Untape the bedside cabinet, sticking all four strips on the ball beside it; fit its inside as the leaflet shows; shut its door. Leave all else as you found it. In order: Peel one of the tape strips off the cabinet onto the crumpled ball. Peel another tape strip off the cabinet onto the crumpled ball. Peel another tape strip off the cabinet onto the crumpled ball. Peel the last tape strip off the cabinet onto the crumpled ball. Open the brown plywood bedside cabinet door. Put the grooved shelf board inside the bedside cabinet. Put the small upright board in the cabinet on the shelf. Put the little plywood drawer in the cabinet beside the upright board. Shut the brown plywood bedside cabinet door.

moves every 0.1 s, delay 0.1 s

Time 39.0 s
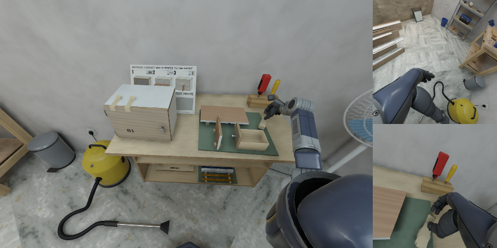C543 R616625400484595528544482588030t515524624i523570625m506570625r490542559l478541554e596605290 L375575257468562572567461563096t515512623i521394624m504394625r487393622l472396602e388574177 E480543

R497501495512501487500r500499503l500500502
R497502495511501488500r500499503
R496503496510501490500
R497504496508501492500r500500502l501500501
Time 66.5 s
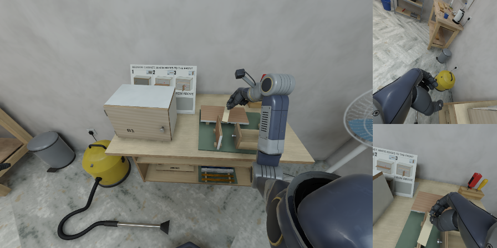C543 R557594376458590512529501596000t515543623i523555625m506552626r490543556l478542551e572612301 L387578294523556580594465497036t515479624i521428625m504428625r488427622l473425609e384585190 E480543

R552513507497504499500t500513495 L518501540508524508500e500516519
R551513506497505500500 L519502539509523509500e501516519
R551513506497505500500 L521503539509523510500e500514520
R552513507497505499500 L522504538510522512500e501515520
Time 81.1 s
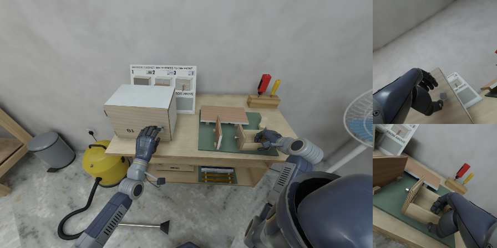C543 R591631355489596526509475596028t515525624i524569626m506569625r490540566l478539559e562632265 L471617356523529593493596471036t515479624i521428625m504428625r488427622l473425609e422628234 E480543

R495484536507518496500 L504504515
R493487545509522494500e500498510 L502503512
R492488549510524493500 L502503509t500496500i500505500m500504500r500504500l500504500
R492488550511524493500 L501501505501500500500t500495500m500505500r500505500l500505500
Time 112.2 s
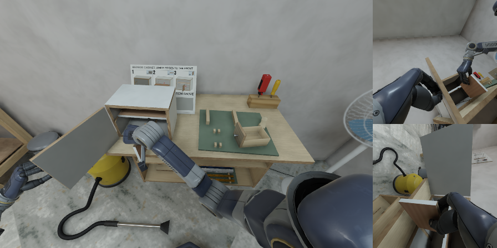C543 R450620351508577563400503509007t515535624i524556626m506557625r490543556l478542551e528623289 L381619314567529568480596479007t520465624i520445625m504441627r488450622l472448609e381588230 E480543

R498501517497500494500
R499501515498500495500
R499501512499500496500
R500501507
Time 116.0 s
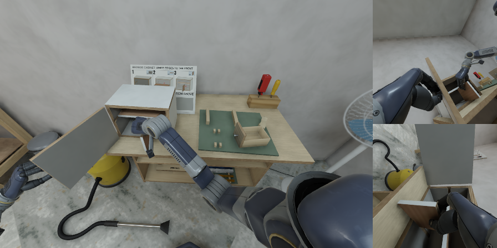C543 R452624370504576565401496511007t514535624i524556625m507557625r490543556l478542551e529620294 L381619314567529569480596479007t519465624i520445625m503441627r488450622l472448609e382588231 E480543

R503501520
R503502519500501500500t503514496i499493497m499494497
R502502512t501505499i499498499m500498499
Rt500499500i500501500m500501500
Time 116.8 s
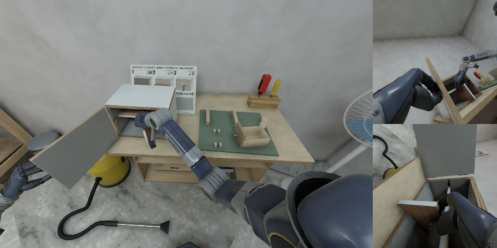C543 R453624378505576564401496513013t514531625i524558625m507560625r490543556l478542551e528617297 L381619314567529569480596479008t519465624i520445625m503441627r488450622l472448609e382588230 E480543

Rt501494500m500508500r500499504l500499503
Ri500507500m499506500r500498507l501498506
Rt500499500i500502500l500500503
R501499496r500500504l500500503
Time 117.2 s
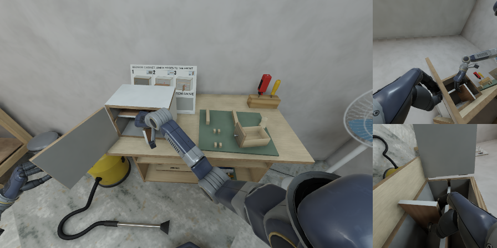C543 R453624378505576564401496513028t515525625i524568625m507568625r490541560l478540554e528617297 L381619314567529569480596479008t519465624i520445625m503441627r488450622l472448609e382588230 E480543

R499497477r500500502l500500502
R496495457r500500502
R494497453503500500500
R494503461506500499500r500500502l500500501
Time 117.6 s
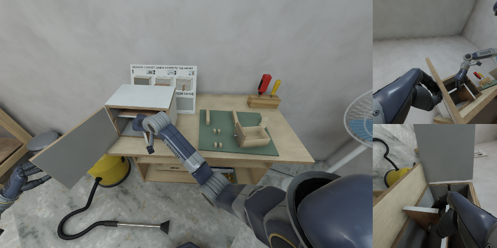C543 R452623366505576565401496512029t515525625i524568625m506569625r490541565l478540558e529622290 L381619314567529569480596479008t519465624i520445625m503441627r488450622l472448609e382588230 E480543

R492511474511499497500
R490516486515498495500
R491515496514498496500l501499501
R494511505510499497500
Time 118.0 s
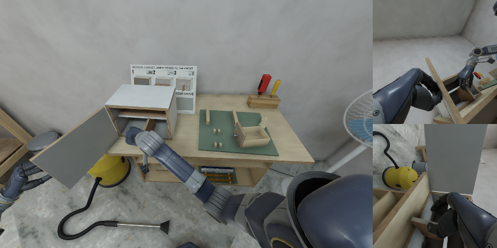C543 R449627357507565576401498510029t515525625i524568625m506569625r490541566l478540559e531626284 L381619314567529569480596479008t519465624i520445625m503441627r488450622l472448609e382588230 E480543

R499507517505500499500
R503503526502500500500
R505501530
R504500529
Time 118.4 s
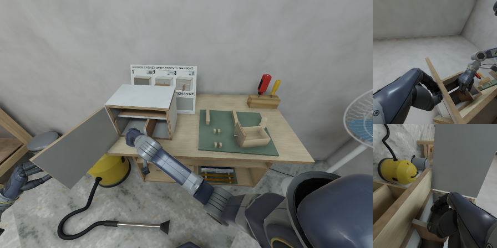C543 R447630365508557582400500510029t515525625i524568625m506569625r490541566l479539560e531625286 L381619314567529569480596479008t519465624i520445625m503441627r488450622l472448609e382588230 E480543

R504500529
R504500528
R504500523
R503500517
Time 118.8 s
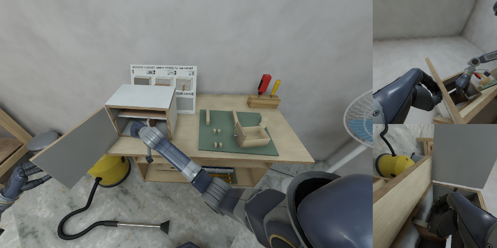C543 R449631378508558581400500510028t515525625i524568625m506569625r490541566l479539560e530621292 L381619314567529569480596479008t519465624i520445625m503441627r488450622l472448609e382588230 E480543

R502500512
R502499509
R502500505 Lt491490496i500506498
hold
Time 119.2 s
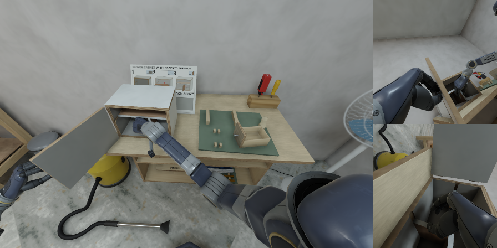C543 R449631382508557581400500510029t516525625i524568625m506569625r490541566l479539560e529620294 L381619314567529569480596479008t519465624i520445625m503441627r488450622l472448609e382588231 E480543

Rt498501500
hold
R502501499t497500500i500501500m500501500
R500501481
R497499460500500501500t497499499
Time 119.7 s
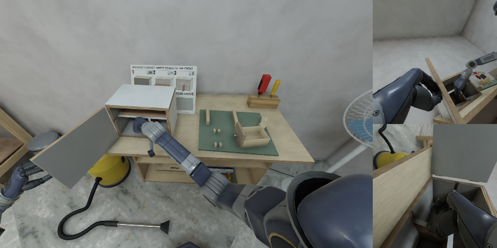C543 R449631382508557582400500510028t516526625i524569625m506569625r490541566l479539560e530620294 L381619314567529569480596479008t519465624i520445625m503441627r488450622l472448609e382588231 E480543

R498491455498503505500t500499500
R501482462496507511500
R504475473494512517500
R508470482493516521500t501500500
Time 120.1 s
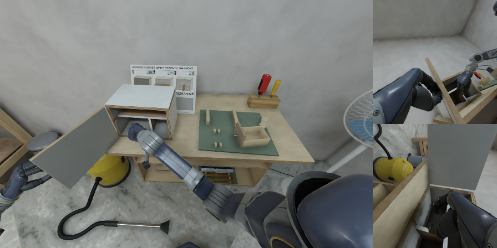C543 R448626364506561579402489517030t514524624i524569625m506570625r490541566l479539560e531626283 L381619314567529569480596479008t519465624i520445625m503441627r488450622l472448609e382588230 E480543

R517470488494518522500
R527475491495520521500
R538481495496523519500
R546486499497525517500
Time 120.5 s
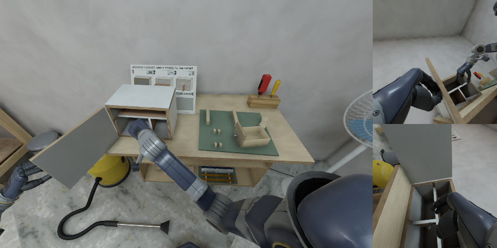C543 R457615359506570571419462545030t515525624i524569625m506570625r490541566l479539560e532629277 L381619314567529569480596479008t519465624i520445625m503441627r488450622l472448609e382588230 E480543

R550488500498526517500
R551489500498526516500
R552489500498526516500
R552489500498526516500
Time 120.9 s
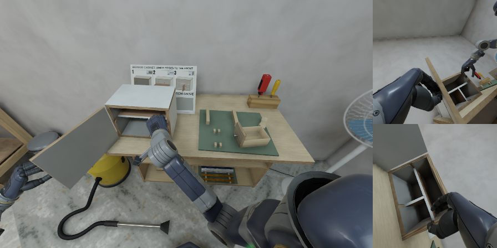C543 R478610359513575564454447571030t515525624i524569625m506570625r490541566l479539560e535632271 L381619314567529569480596479008t519465624i520445625m503441627r488450622l472448609e382588230 E480543

R552489500498526516500
R552489501497526516500
R553490501497526516500
R553490501498527515500
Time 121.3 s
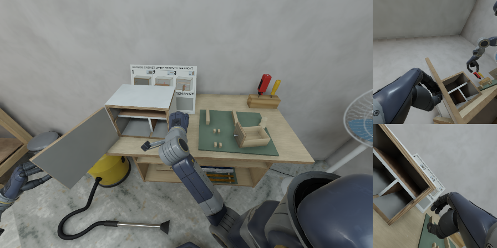C543 R501605359517581556498444583030t515525624i524569625m506570625r490541566l479539560e535632270 L381619314567529569480596479008t519465624i520445625m503441627r488450622l472448609e382588230 E480543

R553493503498527512500
R552497505498528509500
R552502507499529506500
R551505509499530503500
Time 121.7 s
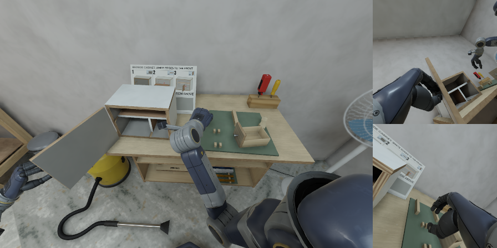C543 R520603360521586547536448578030t515525624i524569625m506570625r490541566l479539560e533631273 L381619314567529569480596479008t519465624i520445625m503441627r488450622l472448609e381588230 E480543

R551507511498530501500
R551508511498530500500
R551508511499530500500
R551507511499530501500
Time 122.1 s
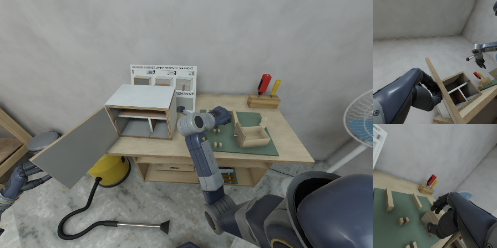C543 R546606364538587530571452551030t515525624i524569625m506570625r490541566l479539560e530627283 L381619314567529569480596479008t519465624i520445625m503441627r488450622l472448609e382588230 E480543

R551507511499530501500
R548508511499528501500
R535511510498521503500
R520512509498513504500
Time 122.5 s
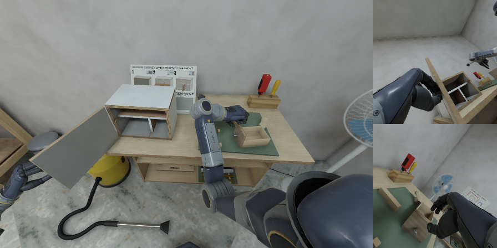C543 R567610368545589510587454517030t515525624i524569625m506570625r490541566l479539560e530620295 L380619314567529569480596479008t519465624i520445625m503441627r488450622l472448609e381588230 E480543

R509508506499507503500
R504504502500503502500
R501501500
hold
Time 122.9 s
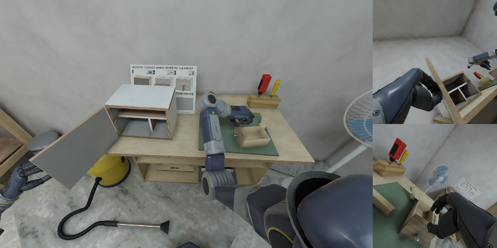C543 R570613370542591504590458509030t515525624i524569625m506570625r490541566l479539560e530618298 L380619314567529569480596479008t519465624i520445625m503441627r488450622l472448609e381588230 E480543

hold
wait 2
R500501500
hold
hold
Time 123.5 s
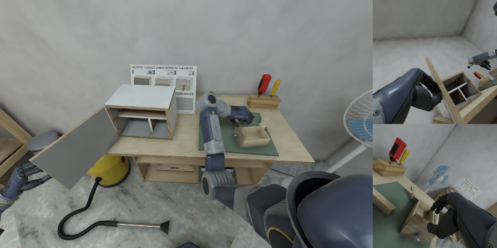C543 R570614370542591504590458509030t515525624i524569625m506570625r490541566l479539560e530618298 L380619314567529569480596479008t519465624i520445625m503441627r488450622l472448609e381588230 E480543

hold
R501508497
R502516496
R503518497
R503517498
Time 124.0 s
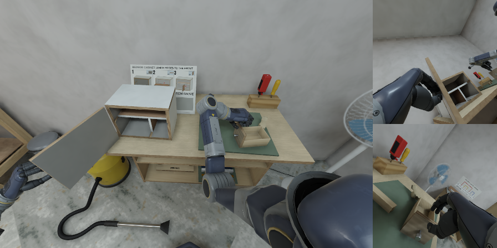C543 R570618370542591504590458509030t515525624i524569625m506570625r490541566l479539560e531620295 L380619314567529569480596479008t519465624i520445625m503441627r488450622l472448609e381588230 E480543

R503516499
R502514500
R502508500
hold
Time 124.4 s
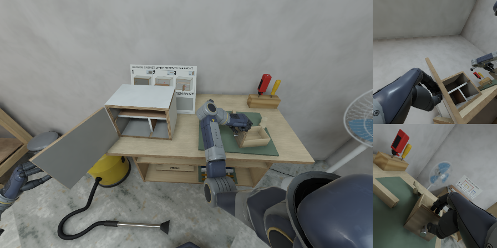C543 R571625369542591504590458509030t515525624i524569625m506570625r490541566l479539560e532622293 L380619314567529569480596479008t519465624i520445625m503441627r488450622l472448609e381588230 E480543

R501500499
Rt500504500i500495500m500496500
Rt500505500m500495500
Ri500495500m500495500
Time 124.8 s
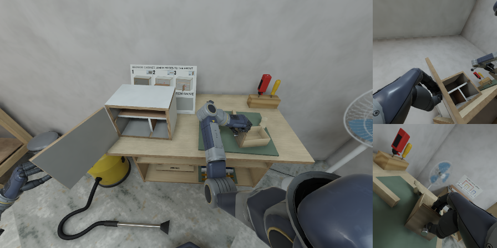C543 R571625369542591504590458509024t515527624i524566626m506567625r490541566l479539560e532622293 L380619314567529569480596479008t519465624i520445625m503441627r488450622l472448609e381588230 E480543

Rt500504500i500494500m500495500
Rt500504500i500495500m500495500
Rt500504500i500494500m500495500
Rt500504500i500494500m500495500
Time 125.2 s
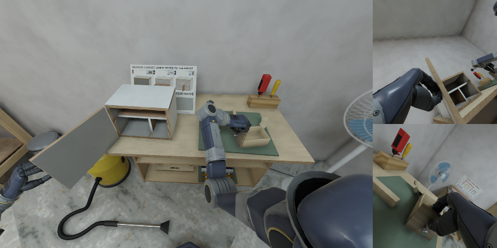C543 R571625369542591504590458509015t515531624i524561626m506562625r490541566l479539560e532622293 L380619314567529569480596479008t519465624i520445625m503441627r488450622l472448609e381588230 E480543

Rt500499500i500494500m500495500
Rt500499500i500499500m500495500
Rt500505499i499496499m500498499
Rt501512497i499495498m500498498r500500497l500501498
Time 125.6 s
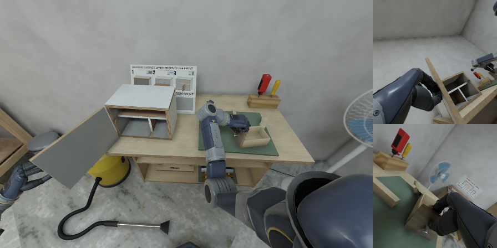C543 R571625369542591504590458509012t515531625i524558626m506557626r490541566l479539560e532622293 L380619314567529569480596479008t519465624i520445625m503441627r488450622l472448609e381588230 E480543

Rt501517495i498492497m500495497l501500497
Rm500494497
Rt501516495i498491497m499493497r499500497l501500497
hold
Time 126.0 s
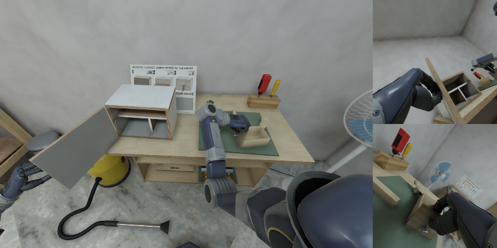C543 R571625369542591504590458509009t515533624i524557626m507558625r491540563l480539557e532622293 L380619314567529569480596479008t519465624i520445625m503441627r488450622l472448609e381588230 E480543

Rt502515495r500500497l500500498
Rr500500497l500500498
R500498499
R495488496r500501497l500501498
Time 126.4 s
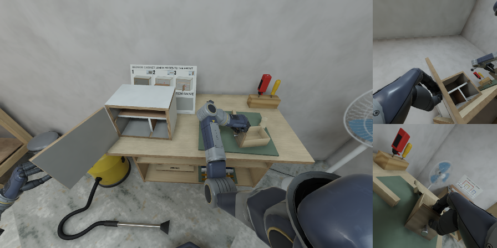C543 R571625369542591504590458509009t515533624i524557626m506558625r490540559l479539554e532621293 L380619314567529569480596479008t519465624i520445625m503441627r488450622l472448609e381588230 E480543

R488478492500498499500
R477478487500492499500
R467483483500486500500r500501498l500501499
R459489480500480500500
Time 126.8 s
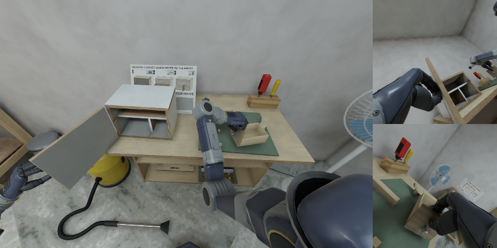C543 R561617364541591509589458520009t515533624i524557626m506558625r490541557l479540552e530623289 L380619314567529569480596479008t519465624i520445625m503441627r488450622l472448609e381588230 E480543

R454493478500476500500
R452495477500474499500r499501499l500501499
R452495478500474499500
R452495479499474500500
